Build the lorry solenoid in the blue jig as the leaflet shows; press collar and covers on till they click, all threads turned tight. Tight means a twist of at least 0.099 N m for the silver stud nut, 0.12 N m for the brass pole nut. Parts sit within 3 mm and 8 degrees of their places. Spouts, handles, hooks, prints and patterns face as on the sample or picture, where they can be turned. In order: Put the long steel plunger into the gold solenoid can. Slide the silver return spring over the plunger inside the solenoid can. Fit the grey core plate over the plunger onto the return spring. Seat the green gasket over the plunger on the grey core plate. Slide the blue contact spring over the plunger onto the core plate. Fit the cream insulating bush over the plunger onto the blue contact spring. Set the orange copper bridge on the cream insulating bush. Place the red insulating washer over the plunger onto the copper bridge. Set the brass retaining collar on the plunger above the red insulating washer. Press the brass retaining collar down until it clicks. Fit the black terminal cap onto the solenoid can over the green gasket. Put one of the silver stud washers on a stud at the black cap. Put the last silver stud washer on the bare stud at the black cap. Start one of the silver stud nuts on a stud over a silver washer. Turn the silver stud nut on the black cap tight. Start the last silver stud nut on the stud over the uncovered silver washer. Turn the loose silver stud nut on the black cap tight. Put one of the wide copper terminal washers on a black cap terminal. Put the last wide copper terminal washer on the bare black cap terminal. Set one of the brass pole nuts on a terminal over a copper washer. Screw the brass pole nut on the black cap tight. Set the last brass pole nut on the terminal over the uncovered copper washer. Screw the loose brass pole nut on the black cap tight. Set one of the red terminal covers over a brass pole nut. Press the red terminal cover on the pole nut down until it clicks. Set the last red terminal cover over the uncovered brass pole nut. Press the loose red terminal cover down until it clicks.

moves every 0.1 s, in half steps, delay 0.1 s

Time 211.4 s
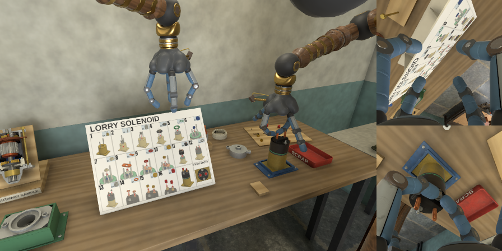C525 R587608442500600500599500515008t500486662i641500662m501514663r361500663e679511483 L484563424500600500599500516083t500551679i552500679m500449678r448500679e441471331

R503498497500574500500t500503498i499500501m499495496r499500499
Rt500499500i505500496m500499500r495500496
R501498496502490501500t500498500m500501500
R501500496502462501500t500498500m500502500r495500496
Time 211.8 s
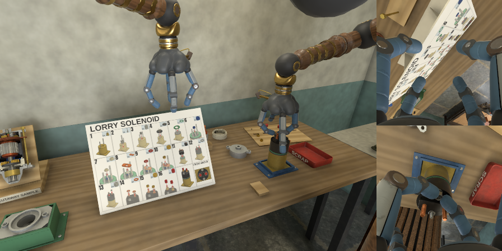C525 R587608441500600500599500486010t500485662i641500662m502515664r362500664e681516481 L484563424500600500599500516083t500551679i552500679m500449678r448500679e441471331

R501500498500436500500t500497500m499502499e485470510
R502498499500414500500t500497500m499503499r495500496
R502498499500404500500t500498500
R502498499500400500500r498500498
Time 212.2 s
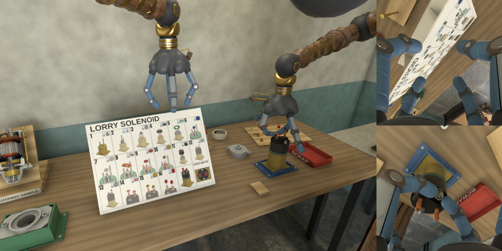C525 R587608441500600500590500545016t500482662i643500661m501518663r357500661e676506484 L484564424500600500599500516083t500551679i552500679m500449678r448500679e441471331

R502500499500414500500t500504500i503500497m499496500r497500497
R502498499500454500500
R502498501498496501500t500504500i503500497m499495500
R502498499498528501500t500500499m499499499
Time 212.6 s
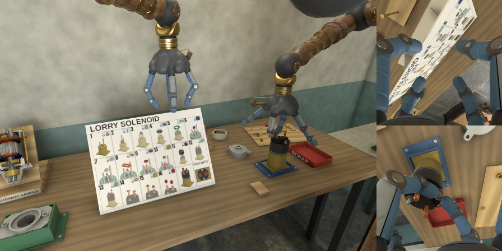C525 R586608441500600500567500575011t500485663i642500661m500516664r358500661e673500485 L484564424500600500599500516083t500551679i552500679m500449678r448500679e441471331

R502500499500554500500t500502498i502500498m500495496r498500498
R504500499500578500500t500505496i499500501m500492493r501500501e520548489
R504500499500594500500t500507495i495500504m499488491r505500504
R503500497502600499500t500506496i493500506m499490493r508500506
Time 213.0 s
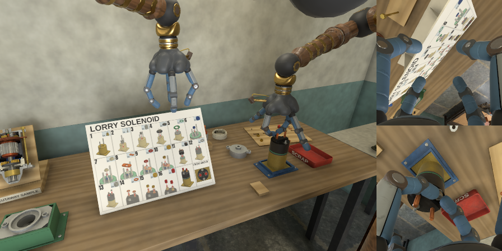C525 R587608441500600499596500529007t500487661i640500663m502514661r360500663e678509483 L484564424500600500599500516083t500551679i552500679m500449678r448500679e441471331

R503500497501598498500t500505497m498492495
R503500497500564500500t500502499i499500500m499497498r499500500
Rt500499500i505500496m499500500r495500496
R501500498502482501500t500498500m500501500r494500496
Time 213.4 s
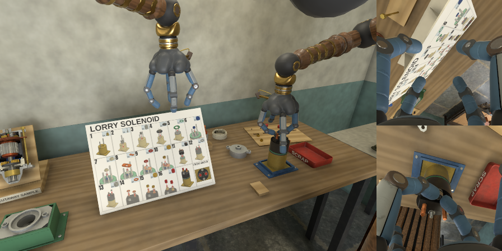C525 R587608441500600500598500482007t500487661i633500668m502514661r362500665e681516481 L484563424500600500599500516083t500551679i552500679m500449678r448500679e441471331

R501500498500454500500t500497500m500502500e488480507
R501500498500430500500m500502500
R502500499500412500500
R502500499499402502500m500501500
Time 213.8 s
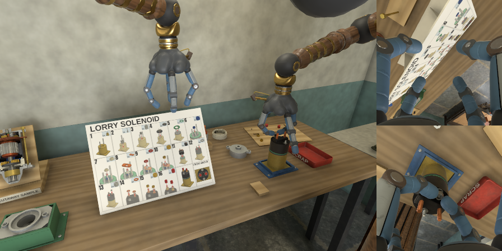C525 R587608441501600500595499530013t500484661i638500664m502516661r360500663e677508483 L484564424500600500599500516083t500551679i552500679m500449678r448500679e441471331

R502500499499400502500
R502498499499420502500t500503502i507500493m498497502r494500495
R502498499498462501500
R502498499498504501500t500504501m499496501
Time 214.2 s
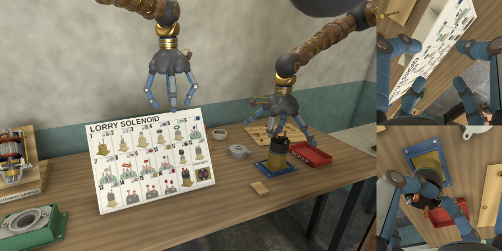C525 R587608441500600499565501576010t500486663i640500663m501515663r355500659e673499485 L484564424500600500599500516083t500551679i552500679m500449678r448500679e441471331

R502500499500534500500t500500499m500498498
R502500499500560500500t500503496i503500497m500494494r502500502e515540492
R502500499501582498500t500506494i499500501m499490491r507500506
R504500499502596499500i496500504m498489491r510500508
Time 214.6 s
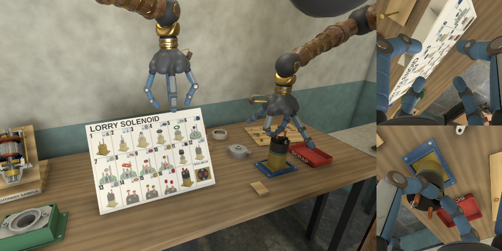C525 R587608441500600499590500543008t500487661i639500664m501514662r356500660e677506484 L484564424500600500599500516083t500551679i552500679m500449678r448500679e441471331

R502500499502600499500t500506496i494500504m499489492r509500507
R503498497501592498500t500504497i496500503m500492494r504500503
R503498497501556498500t500501499i501500499m500497498r497500498
R503500497501512498500t500499500i502500499m500501500r494500496
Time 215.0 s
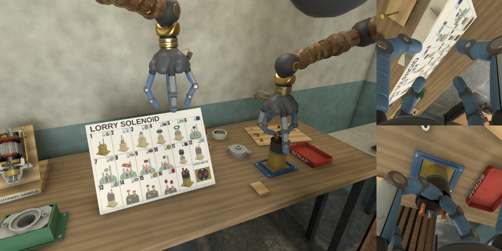C525 R587608441501600500598499482008t500487661i634500667m501514662r363500665e680516481 L484563424500600500599500516083t500551679i552500679m500449678r448500679e441471331

R501500498500476500500t500498500i503500498m500502500e495494503
R501500498499450502500t500498500m500503500
R502500499501426502500t500498500i501500499
R502498499501408502500m500502500
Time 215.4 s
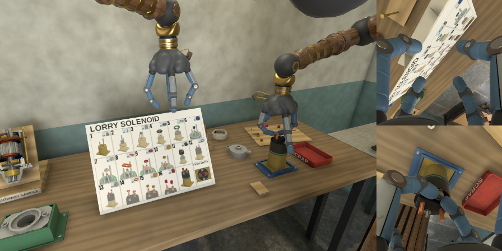C525 R587608441501600500599499516013t500485661i637500665m501517662r360500663e678511483 L484563424500600500599500516083t500551679i552500679m500449678r448500679e441471331

R502498501499402504500t500499500
R502498499497402503500t500499502i505500496m499501501r496500496
R502498499498428501500t500503502i512500490m499496501r494500494
Rt500504501
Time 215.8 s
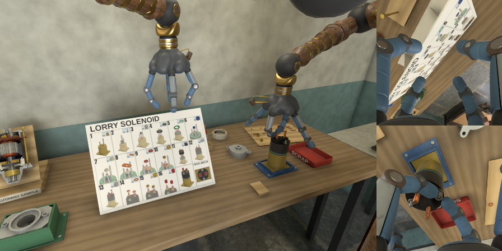C525 R587608441499600499567501574014t500484663i638500665m500518663r360500663e674499485 L484564424500600500599500516083t500551679i552500679m500449678r448500679e441471331

R502500499499512502500t500505500i508500493m500495500
R502500499500540500500t500501499m500499499r494500495
R504500499501564498500t500503497i499500500m500495496r496500496e515542492
R504500501501586498500t500506495i495500504m499490493r500499500
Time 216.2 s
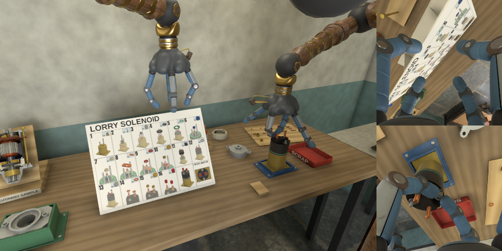C525 R587608441500600499583501555010t500486663i645500658m501515663r357500660e676504484 L484563424500600500599500516083t500551679i552500679m500449678r448500679e441471331

R502500499503596497500t500508494i492500506m499488491r507500505
R502500499501600496500i492500506r508500506
R502500499501586496500t500505497i497500503m500493495r503500503
R502498499501546498500t500501500i503500497m500498499r496500497
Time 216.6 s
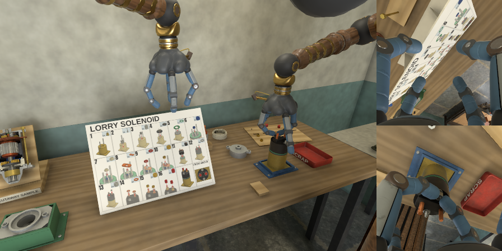C525 R587608441502600499599498487008t500487662i637500664m500514662r363500665e679515482 L484563424500600500599500516083t500551679i552500679m500449678r448500679e441471331

R503498497502504501500t500499500i505500496m500501500r494500495
R503500497501472502500t500498500i504500496m500502500
R501500498499446502500t500497500m500502500
R502500499499422502500t500497500m500503500e487464511
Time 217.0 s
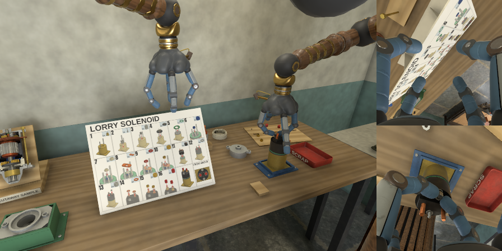C525 R587608441501600500600499503012t500485663i642500660m500516663r358500660e678512482 L484563424500600500599500516083t500551679i552500679m500449678r448500679e441471331

R502498499499406504500t500497500
R502498499499402504500
R502498499497406503500i501500500r499500500
R501498498497434503500i502500499r498500499
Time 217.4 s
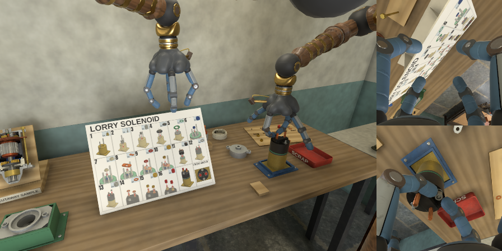C525 R587608441499600499573501568017t500482663i643500659m500519663r357500660e675501485 L484563424500600500599500516083t500551679i552500679m500449678r448500679e441471331

R502498501499472502500i502500499r498500498
Ri501500499
Ri501500499r498500498
Rt500501500m500499500r496500497
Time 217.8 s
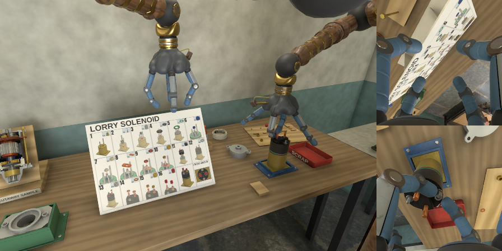C525 R587608441499600499564502577017t500482663i645500658m500519663r359500662e674499485 L484563424500600500599500516083t500551679i552500679m500449678r448500679e441471331

R502500499500502500500t500505500m500495500
R502498499500504500500
R502498499500520500500t500505500m500495500
R502498499500542500500t500501499m500499499
